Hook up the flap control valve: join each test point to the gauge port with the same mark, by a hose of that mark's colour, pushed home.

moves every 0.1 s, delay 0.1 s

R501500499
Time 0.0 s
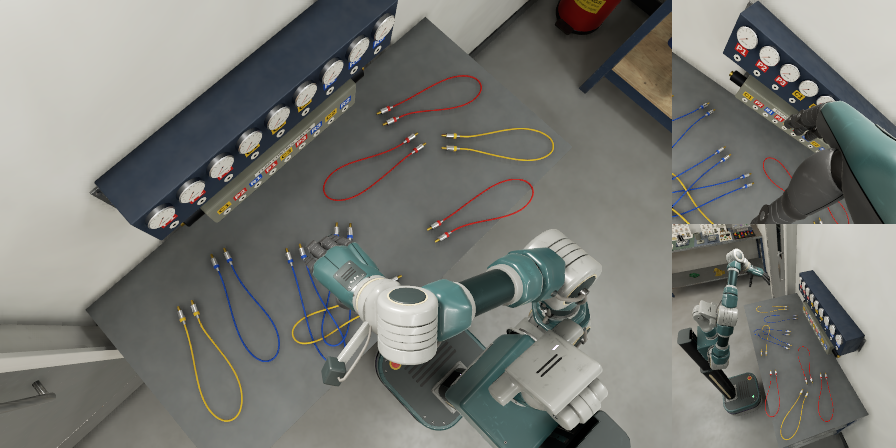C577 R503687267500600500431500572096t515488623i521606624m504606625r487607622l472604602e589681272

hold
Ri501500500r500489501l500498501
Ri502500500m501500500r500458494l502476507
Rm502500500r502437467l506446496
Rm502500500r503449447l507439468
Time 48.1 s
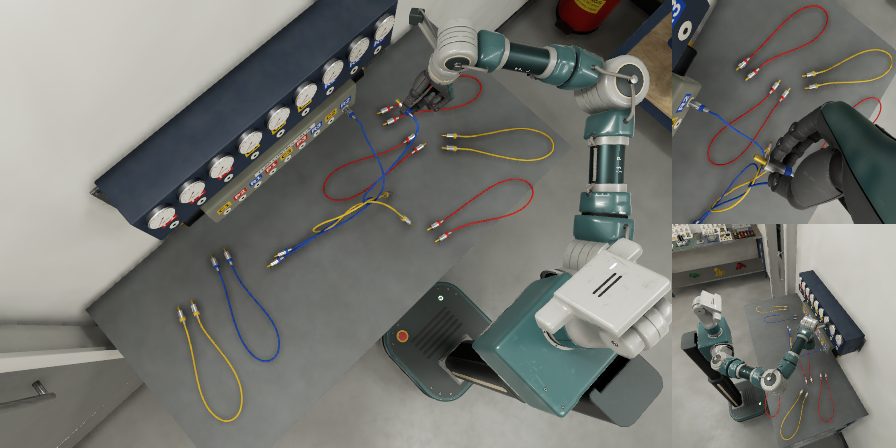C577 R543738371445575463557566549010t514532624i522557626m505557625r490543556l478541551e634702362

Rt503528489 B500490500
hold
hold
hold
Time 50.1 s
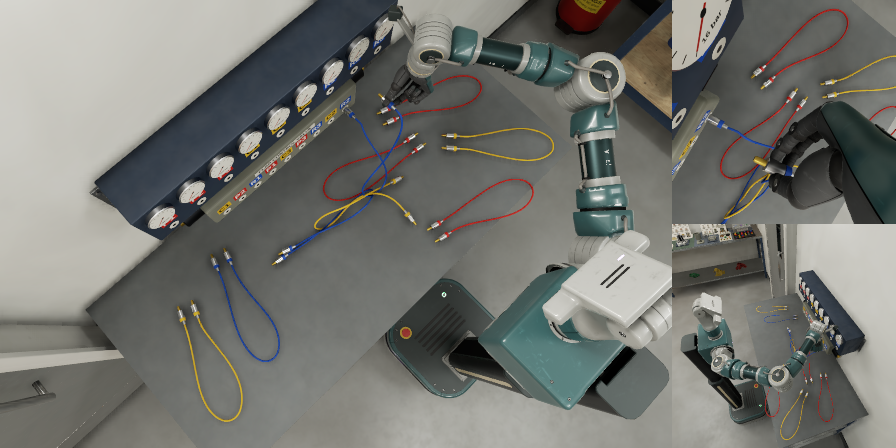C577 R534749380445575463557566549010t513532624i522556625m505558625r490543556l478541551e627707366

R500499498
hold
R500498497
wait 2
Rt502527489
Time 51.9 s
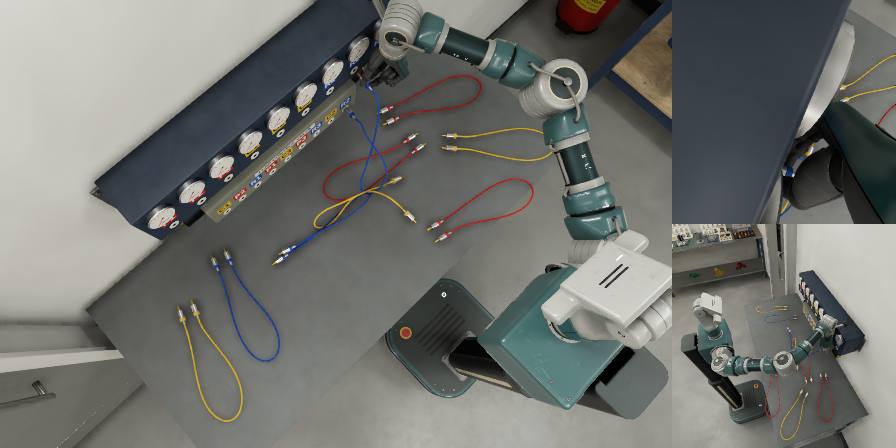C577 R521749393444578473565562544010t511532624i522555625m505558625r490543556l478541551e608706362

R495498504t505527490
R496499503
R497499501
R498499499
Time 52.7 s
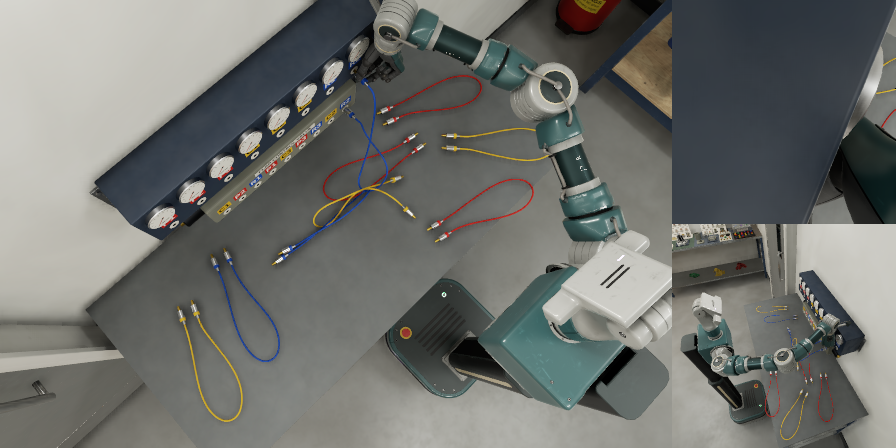C577 R519749396444578473565562544010t511532624i522556625m505558625r490543556l478541551e604706360

hold
R499498499t506537483i498480490m500482489
R498498500t507539482i497479490m500481489
R496498501t507539481i498479489
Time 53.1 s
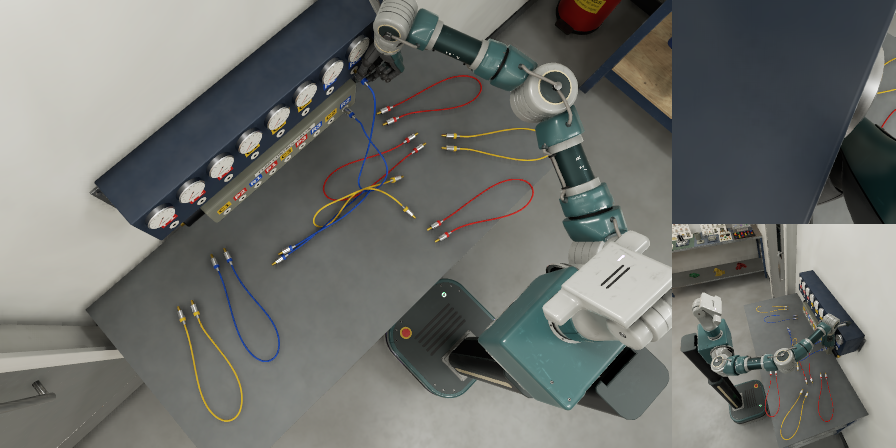C577 R519749396444578473565562544009t511532624i521556625m507557625r490543556l478541551e604706360

R494498501
R493497501
R493498500
R494498500t512537482m497480488
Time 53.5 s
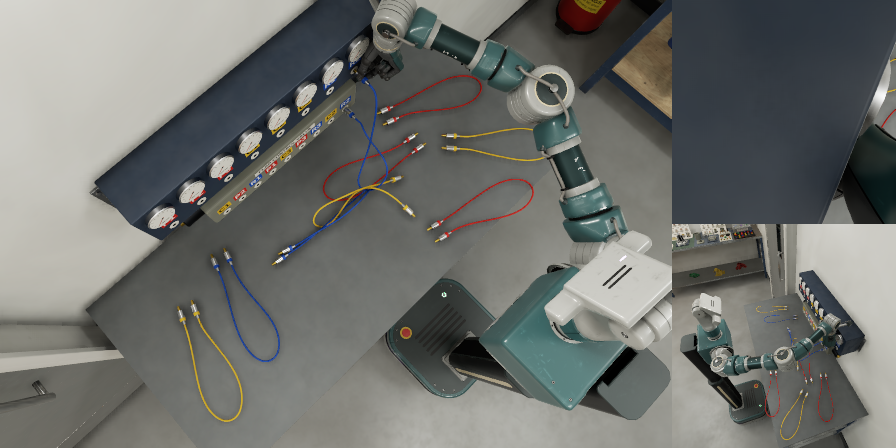C577 R518749397444579473566562544008t508534624i522555625m508558625r490543556l478541551e601706359

R494498500
R494498500
hold
Rt511540479i498480491m499481490
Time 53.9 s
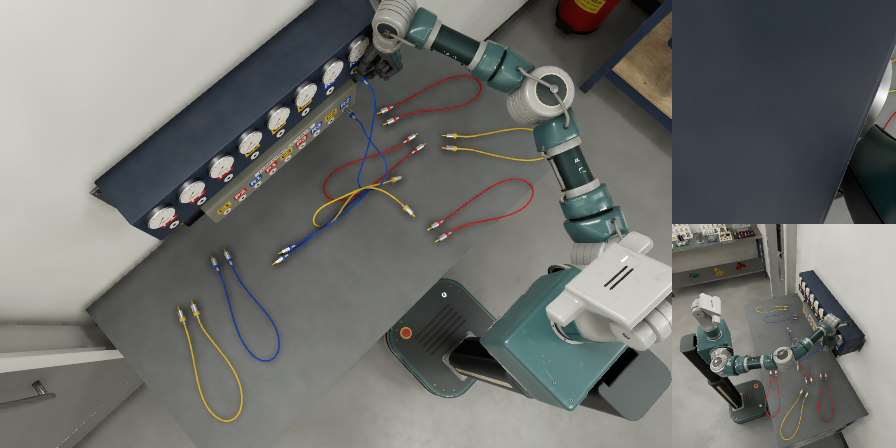C577 R518749397443578474565562544008t509533624i521555625m505558625r490543556l478541551e601707359

hold
hold
hold
hold
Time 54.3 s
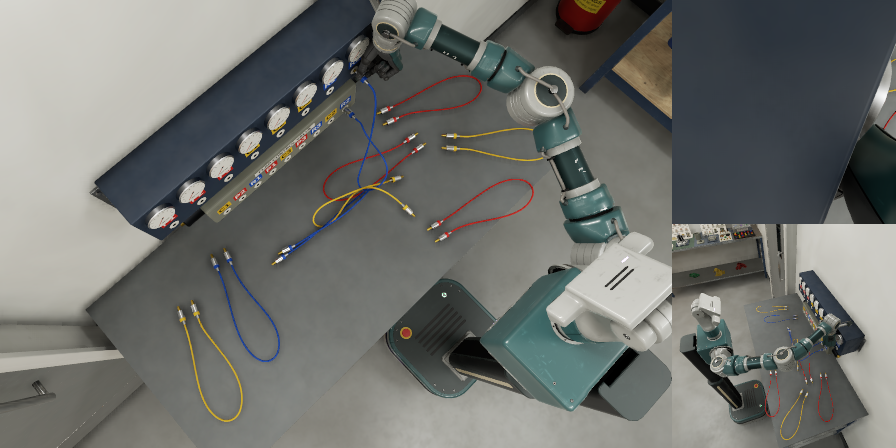C577 R518749397443578474565562544008t509535623i522556625m510559625r490543556l478541551e601707359

R494498499
R494497499t511540479i497479490m495480489
R493497499t511540478i497478489
Ri497478489
Rt513540478m500479488
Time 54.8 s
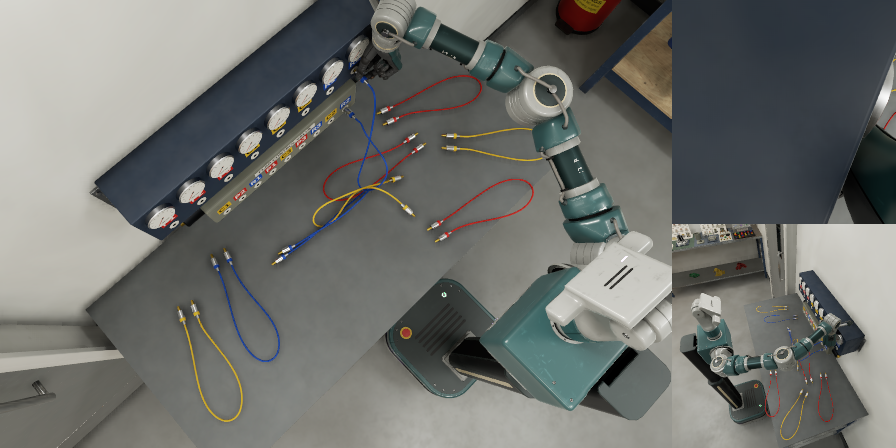C577 R517748398443578475565562544008t507535623i521556625m504559626r490543556l478541551e600707359

hold
hold
hold
hold
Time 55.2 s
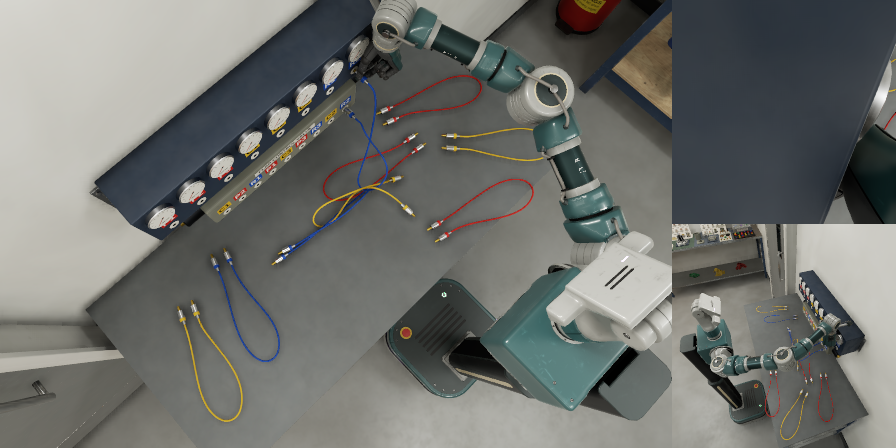C577 R518748397442578474565562544007t508535623i523556625m508560626r490543556l478541551e601707359

R497499499t506522492i499488496m498489495
R499500499t499500500i499500500m500499500
Rt500499500i499501500m500501500
R499500498t500499500i499502500m500501500
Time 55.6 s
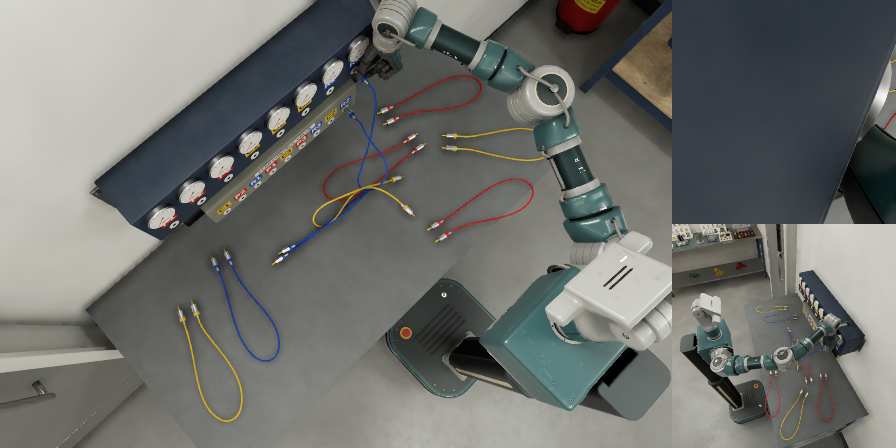C577 R518748398442578474565562544010t507534623i523557626m508561626r490543556l478541551e601707359

Rt501499499m500502499
R499499497500500499500t501498500i500502500m500503500
R503499493504504501500t504492500i500509499m499507499r500499504l500499501
R508499488509508504500t507492501i501509499m499505500l501498505
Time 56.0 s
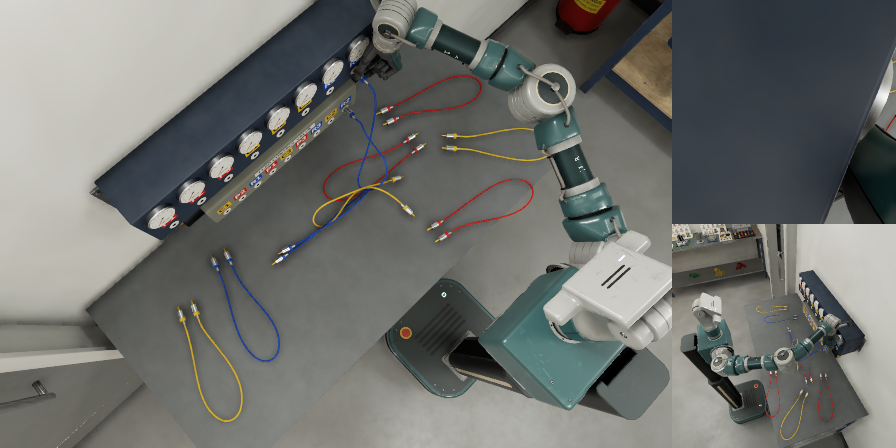C577 R517749398442577475564563544015t507532623i522560626m509564626r490543556l478541551e602707360

R513499483516513508500t509492501i501506500m498503500r500498507l500499504
R514499482520516512500t505499501e543491509
R512501482523517513500m499500500r499500503l500500502
R508501485524517514500r500500502
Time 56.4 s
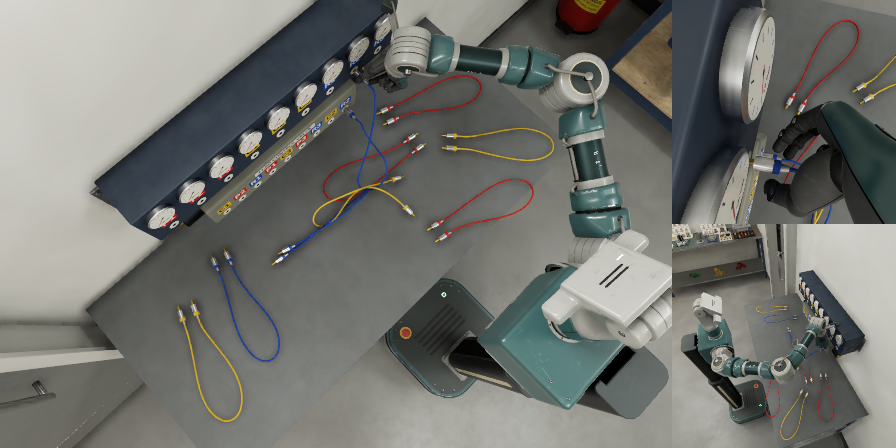C577 R521748393430571504564561546028t515524624i523567626m507568626r490541563l478540555e618704364

R505502487525517514500r500500502
R503503490525516514500l501500502
R502503492526515513500r500500502
R500503493527514513500t500501500r500499501
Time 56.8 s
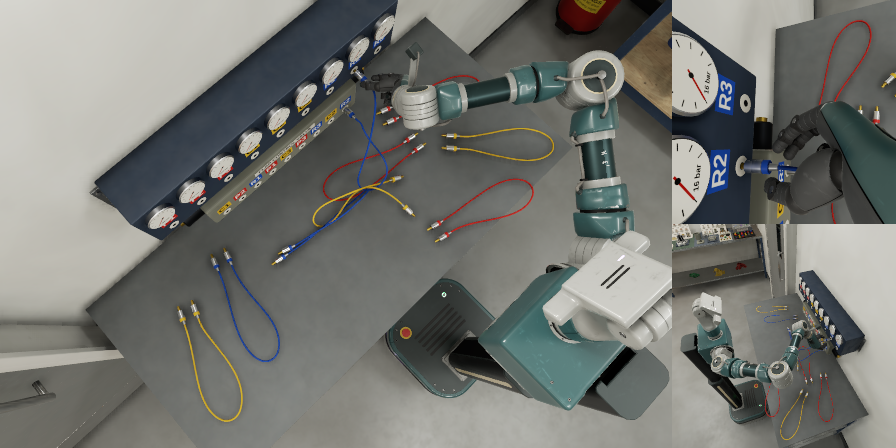C577 R523749390423549542564556552027t515526624i523567626m506568626r490541565l479540558e624702364

R499503494529514513500l500500501
R499503494529513512500
R499503495525511510500l500499501
R499502496520508508500
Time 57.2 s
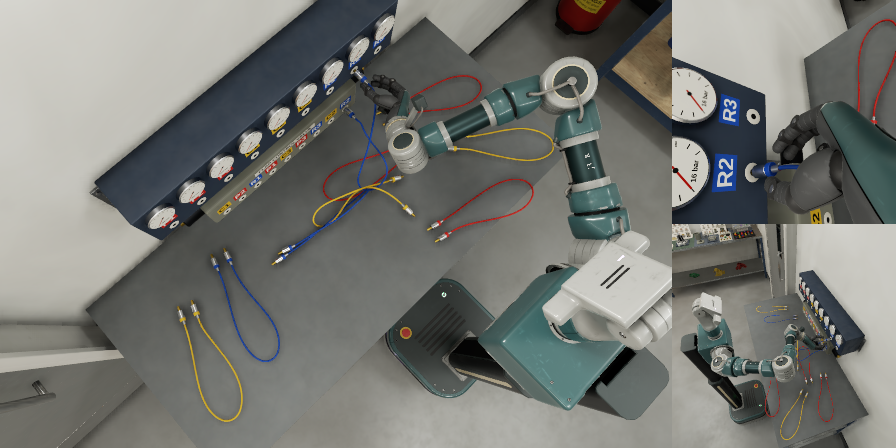C577 R523749389428515567566545560026t515526624i523567626m506568626r490540566l479539559e614705363

R500500498513505505500
hold
hold
R500500498
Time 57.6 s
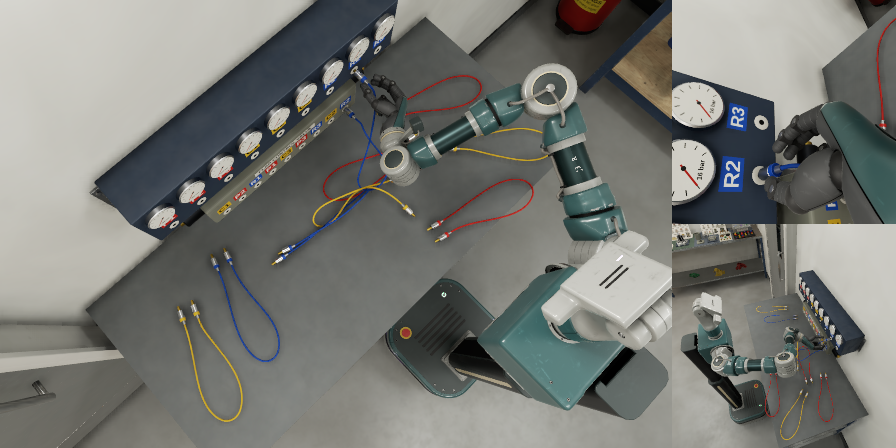C577 R523749389431500573567540563026t515526624i523567626m506568626r490540566l479539559e607709362

hold
hold
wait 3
Rt501513500i498491500m497489500
hold
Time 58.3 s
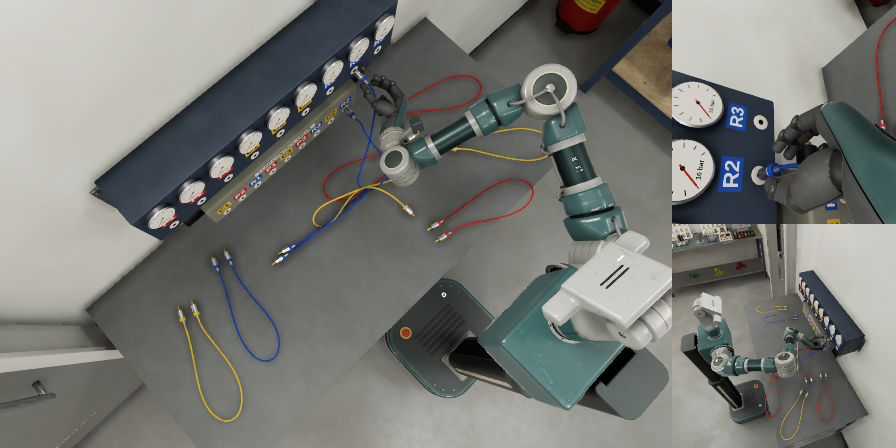C577 R523749389431500573567540563025t516527624i523567626m506567626r490540566l479539559e607709362

Ri498491500m498489500
Rt500504500i499493500
hold
Ri500497499
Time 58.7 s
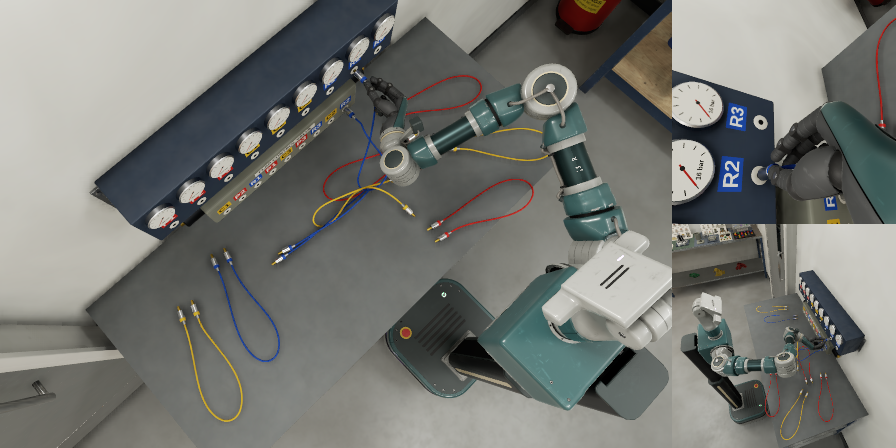C577 R523749389431500573567540563001t516539625i521555626m503555626r490540566l479539559e607709362

Rm501499499
hold
hold
R497499500500500501500m500499500
R495499501m499498500
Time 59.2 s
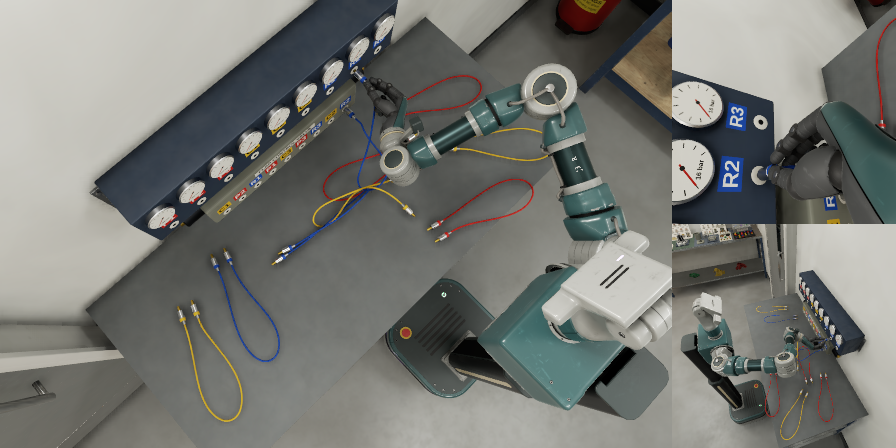C577 R523749389431500573567540563001t516539625i521554625m504555625r490540566l479539559e607709362

R494499502m499497500
R494498503m499497499
R494497504500499500500t499501499m500498499
R492498506t499502499m501499500
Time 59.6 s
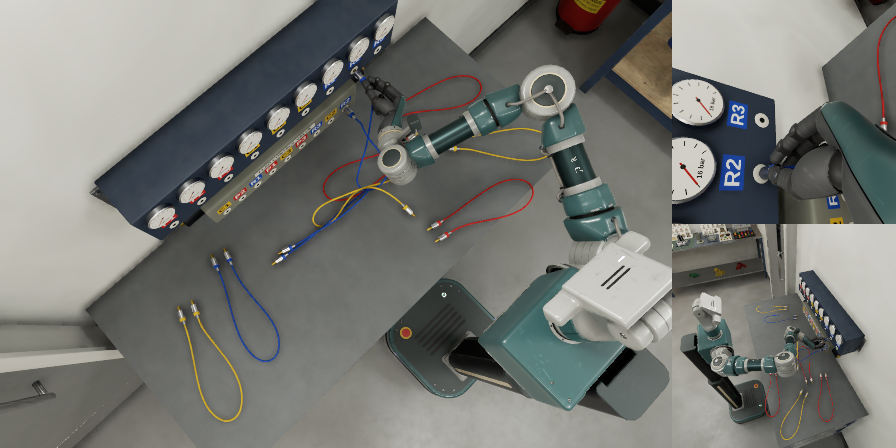C577 R522749390432500573567541562000t516538625i521554625m503553625r490540566l479539559e606709362

R491498507t498503498m502502501
R491498508t498505498m503505504
R489498510t497506498m503507505
R488498512
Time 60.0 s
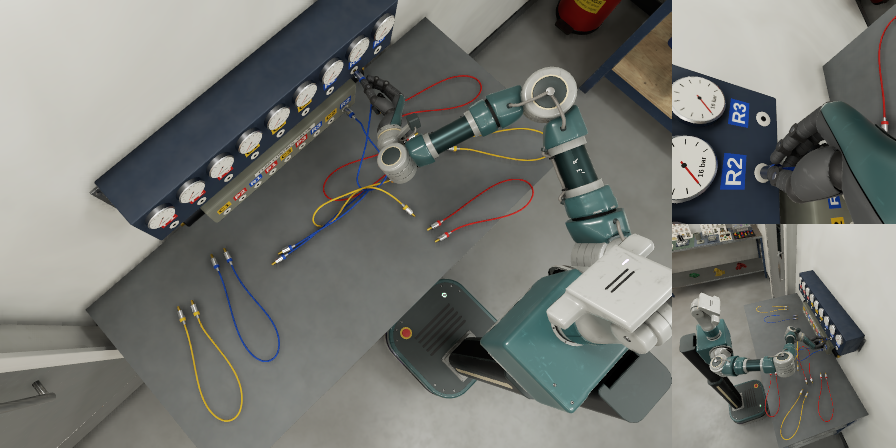C577 R521749391431501572566541563001t518537624i521554625m505552622r490540566l479539559e606709362

R487498513
R487499514t495503500m497504505
Rt494505500
R488500513t494506500
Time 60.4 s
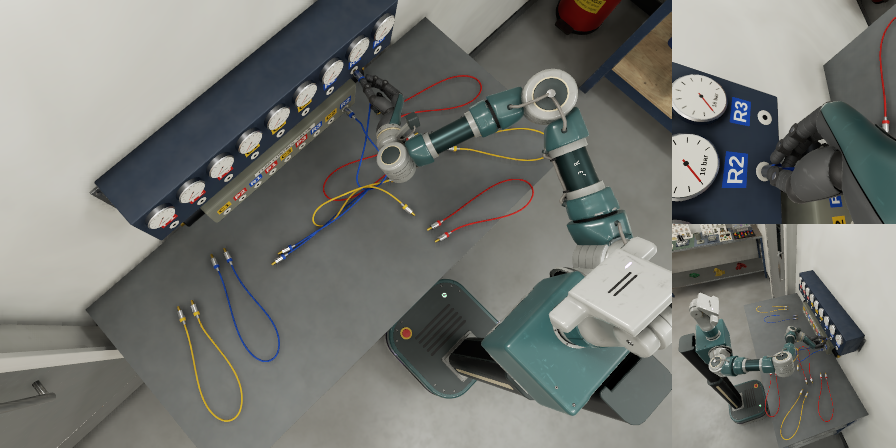C577 R521748391431501572566541563000t517537624i521554625m505550621r490540566l479539559e605710361

R492501508t494508499m496507506
R495501504t494510497m497509506
R498501502t493510495m498511506
R499500500
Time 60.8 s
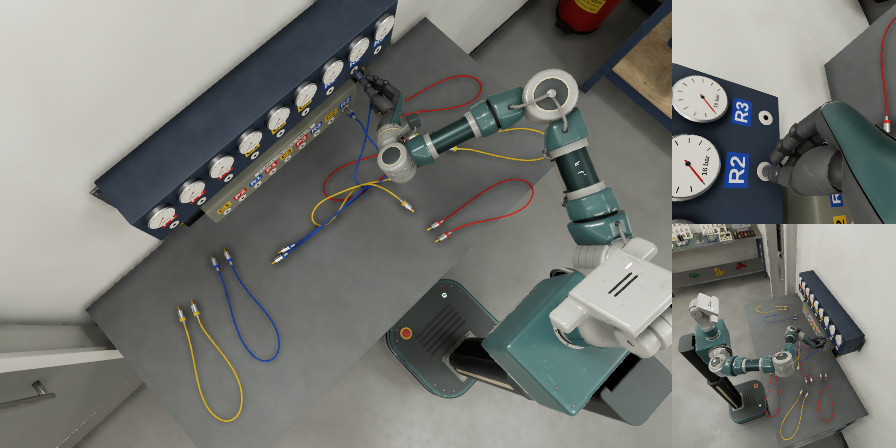C577 R521748391430500572566541563000t516539626i521554625m502551622r490540566l479539559e606710362

R499499501t493499498m503502503
Rt493497499m503500504
Rt492496499m503498502
Rt494500499m502498503
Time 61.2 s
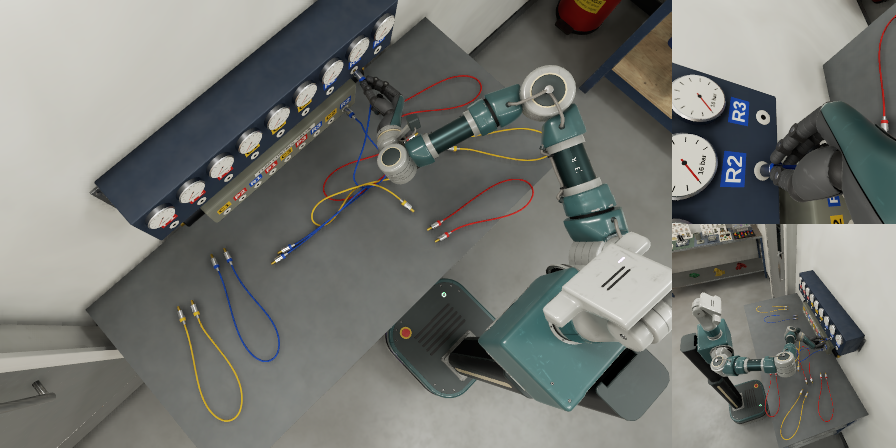C577 R521749390431501572566541563001t513537624i521554625m504554624r490540566l479539559e606709362

Rt499505499m501502504
Rt504510499m499506505
hold
hold
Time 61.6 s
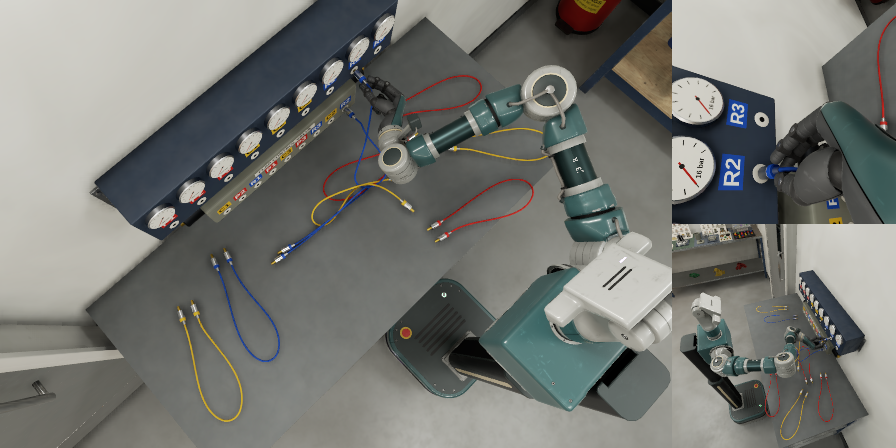C577 R522749390431501572566541563001t507536624i521554625m506551625r490540566l479539559e606709362

Rt506505499m498505499
Rt509506498m496507498
R496497504t510507498m496508499
R498497504t509507498i500499500m497507501
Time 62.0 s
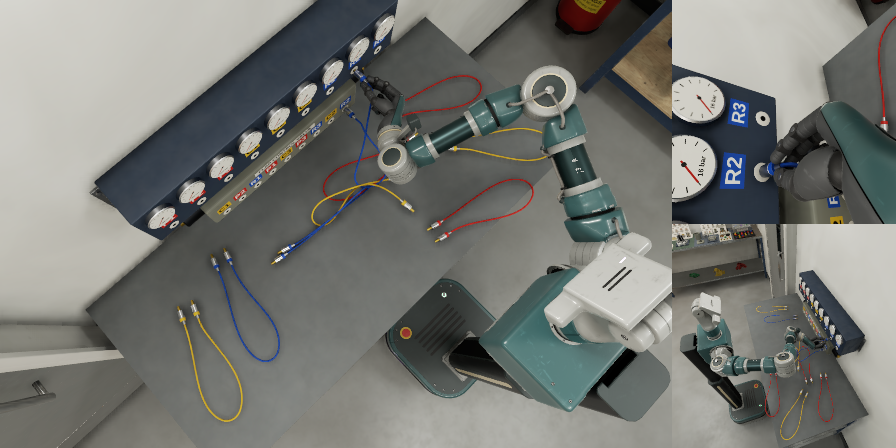C577 R521749390431501572566541563000t511540624i521555625m503554624r490540566l479539559e606709362

R498498504t506505499i500498500m500505505
R498499505t503501500i500496500m503498503
R496500505t499495502i500499500m503495502
R494499505i499499499m503493501
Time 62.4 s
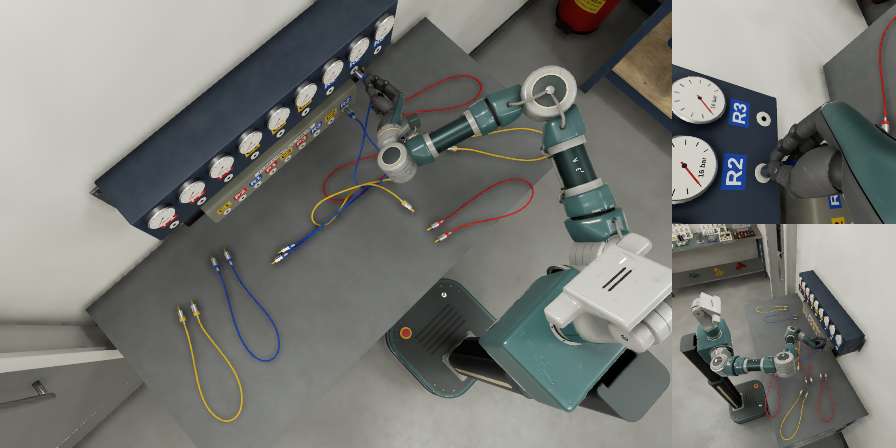C577 R522749391431501572566541563000t519542624i521554626m504554623r490540566l479539559e607710362

R493499504t497496501m502494501
R492499505t495498500m501498502
R492497505t492500500i500501500m499504505
R491496505t490503499m497511507
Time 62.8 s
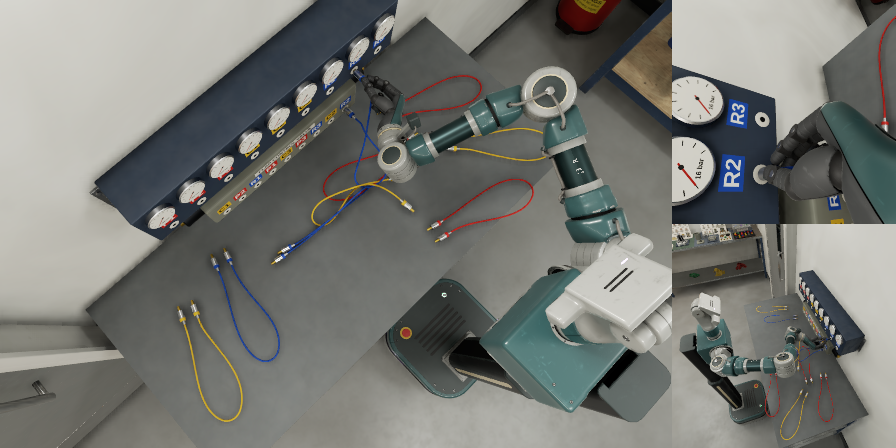C577 R522749391431501572566541563000t521536625i520554625m506548623r490540566l479539559e606710362

R490496506t489505498m496517508
R490496508t488507496m494519507
R490497510e497496498
R491498512
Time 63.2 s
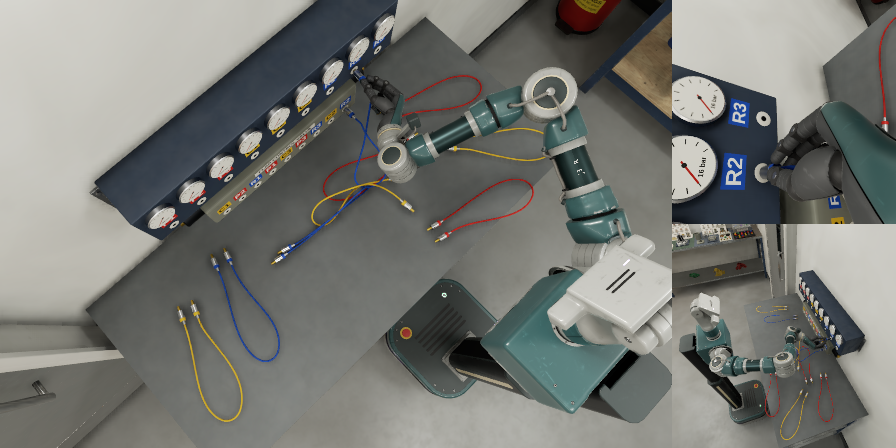C577 R521749391431501572566541563000t512538624i521554625m503552623r490540566l479539559e606709362

R491499512t499503500m503503503
R491500513t502503501m503503504
Rt504504502i501499501m503501504
R491500509t505507500m503502504
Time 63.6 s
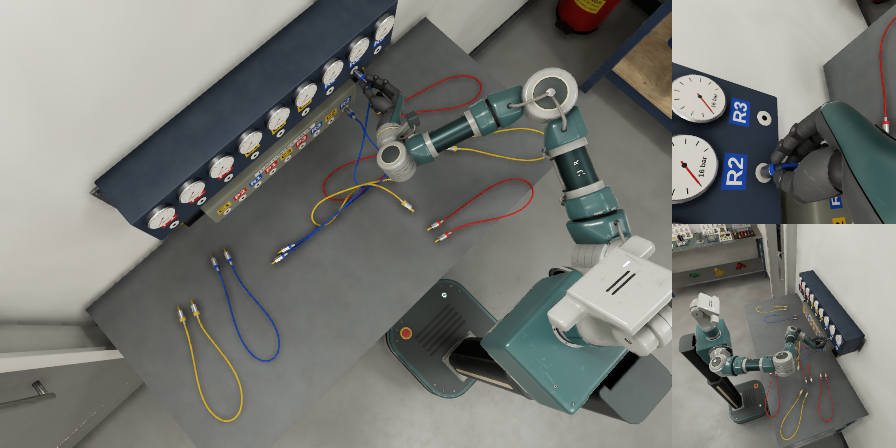C577 R521749392431501572566541563000t510538624i521554625m504552622r490540566l479539559e605709361

R490499510t507509499i501499501
R488498511t507511496m500505505
hold
R487497512t504502498i499504500m497504502
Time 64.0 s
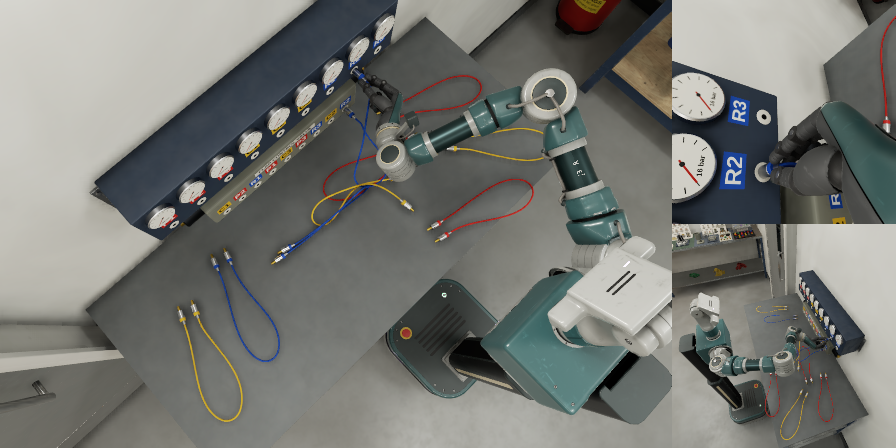C577 R521749392431501572566541563000t512538625i522554626m506552623r490540566l479539559e605709361

R488497512t505503497i498510501m496507504
R489497511t507505496i497510501m496510506
R494498506t509508496i497508500m496509506
R498498500t511511497i500496499
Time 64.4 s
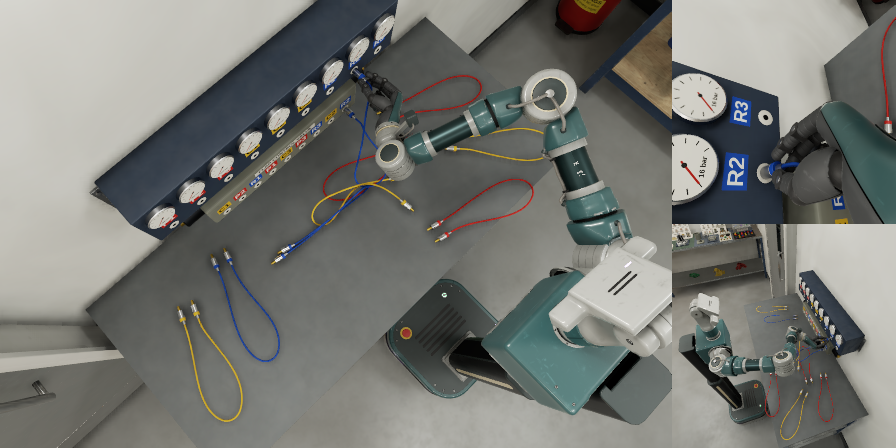C577 R520749392431501572566541563004t511537623i520561627m504550621r490540566l479539559e605709361

R500498497t509513498i502492498m499510506
R501499495
R501499496t497492504i501495499m502503503
Rt496491504m503502504
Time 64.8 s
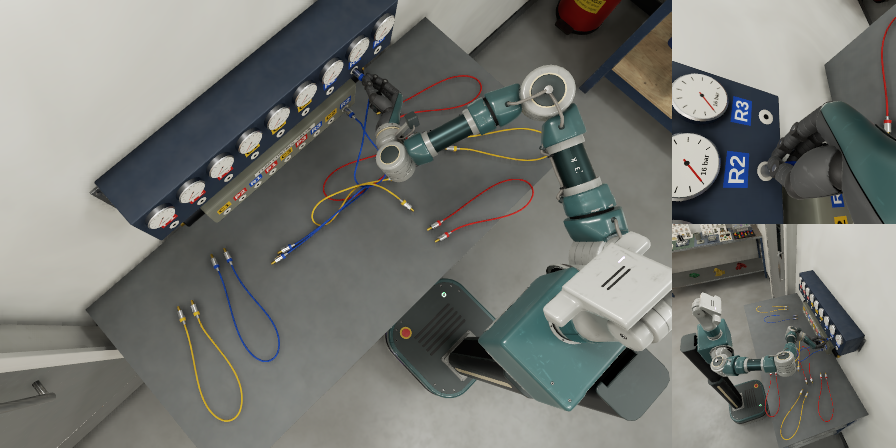C577 R520748391431500572566541563000t523547622i521558626m503554624r490540566l479539559e606709362

Rt497493502m503501503
Ri500497499m503502503
Ri500496499m501503502
Rt496496500i502504500m501506499
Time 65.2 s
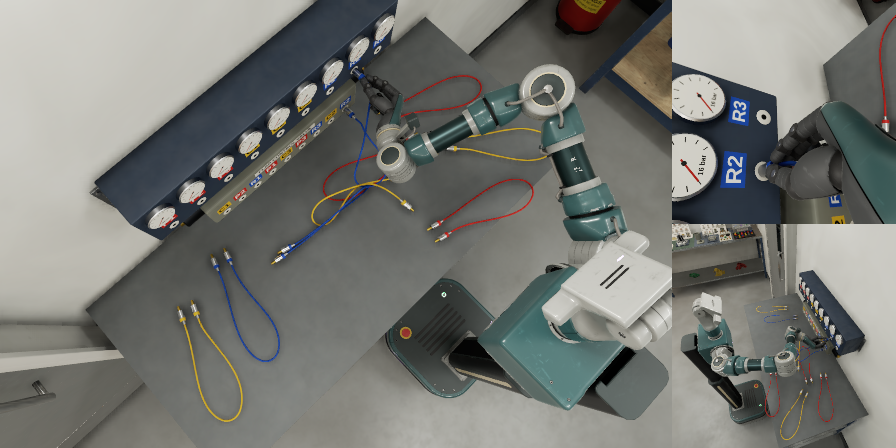C577 R521749391431501572566541563001t519539625i521555625m506553626r490540566l479539559e606709362

Rt496490500i503511500m500514498
Rt496489500i504515499m500517498
Ri501509500m500511499
Ri500502500m500502501r500501501
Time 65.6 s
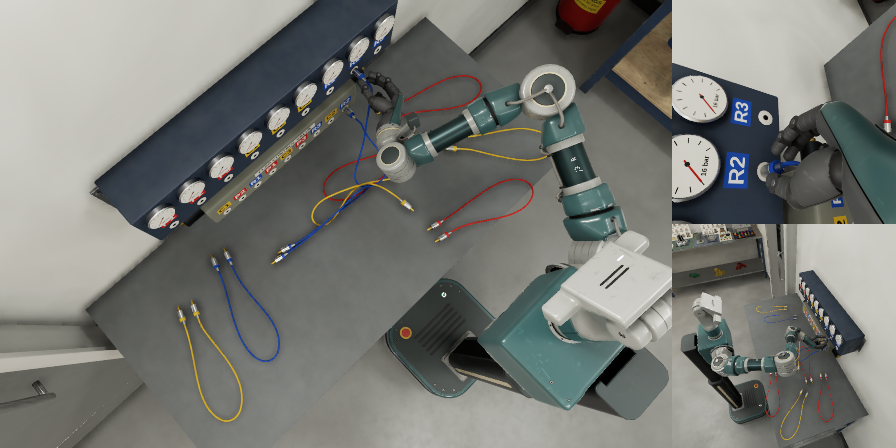C577 R521748391431500572566541563023t515529625i525567625m506568624r490540566l479539559e606708362

Rm500497501
R502499497
R506496494
R513490488
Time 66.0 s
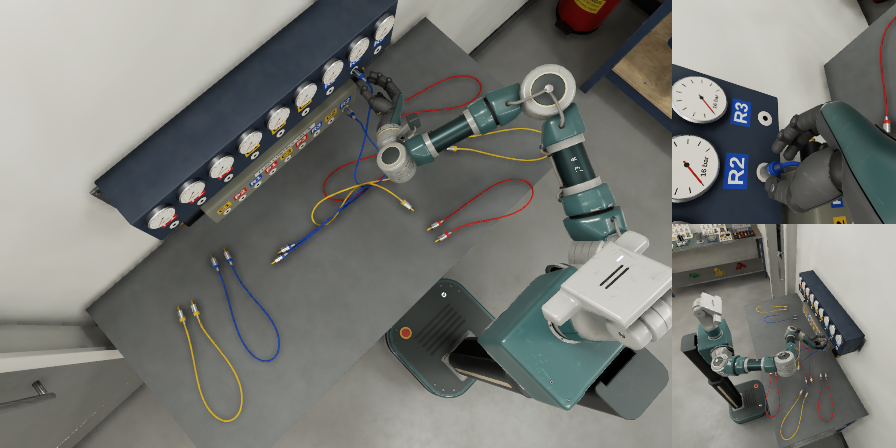C577 R521748391431500572566541563025t515527625i524566625m506567625r490541567l479539559e606708362

R521483480e514486501
R526476473e514474497
R526473471e513471495
R521473473e510474494
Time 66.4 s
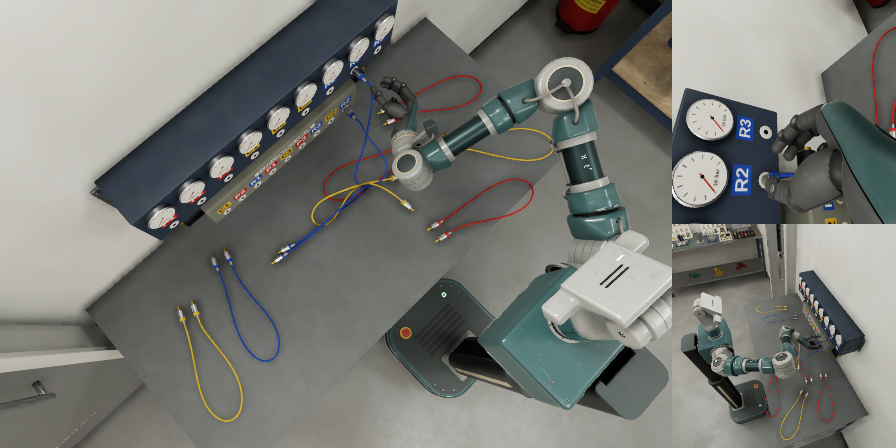C577 R530741383431500572566541563024t515527625i524566625m506567625r490541567l479539559e611703362

R515477477e506476492
R509483484e503480492
Re501489495
R501497497
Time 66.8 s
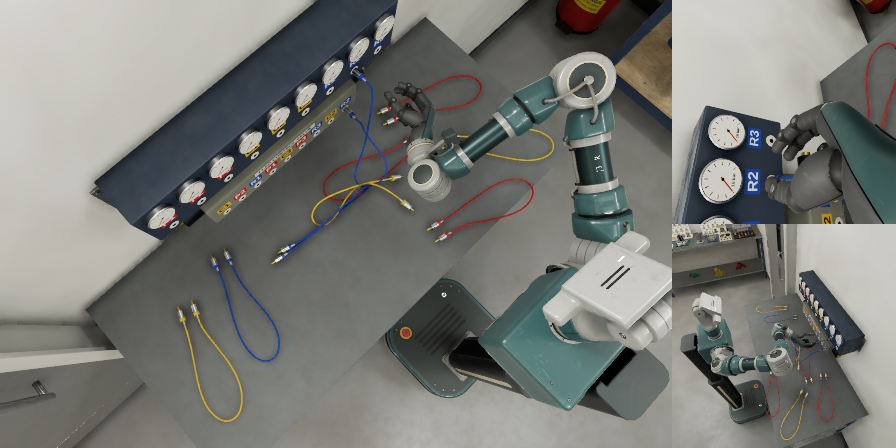C577 R536733376431500572566541563024t515527625i524566625m506567625r490541567l479539559e614692359

hold
hold
B500501500
B500508500
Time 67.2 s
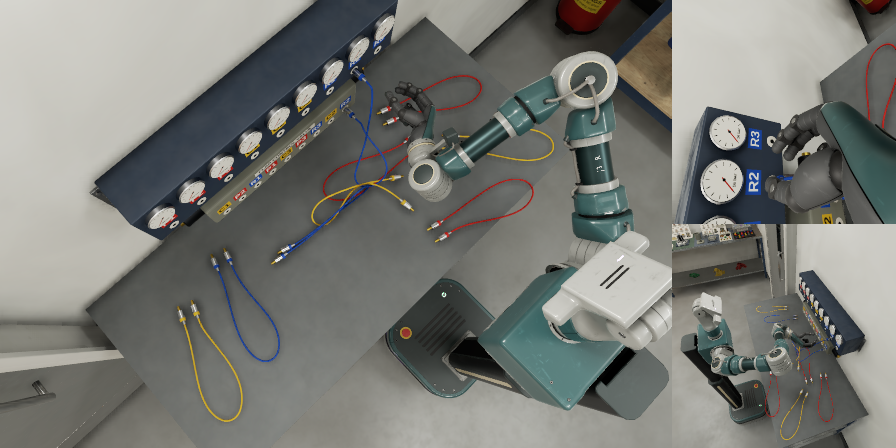C577 R536733376431500572566541563024t515527625i524566625m506567625r490541567l479539559e614691358

B500521500
B500537500
B500550500
B500559500
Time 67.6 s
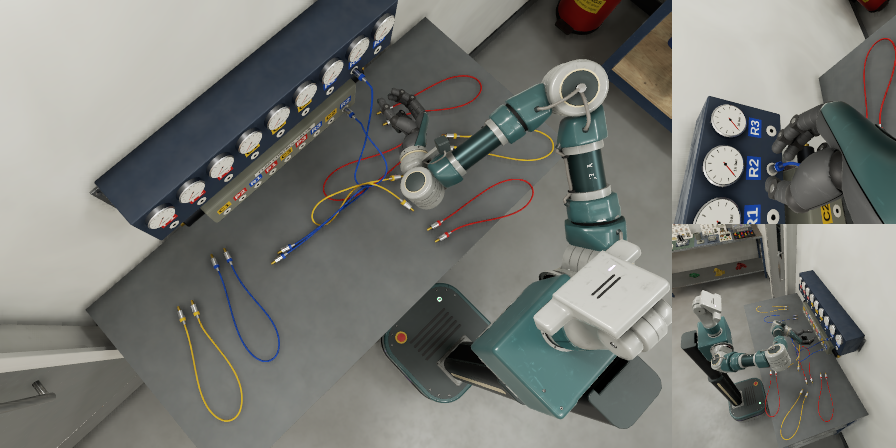C577 R529733370431500572566541563024t515527625i524566625m506567625r490541567l479539559e609691354

B500562500
B500561500
B500555500
B500545500
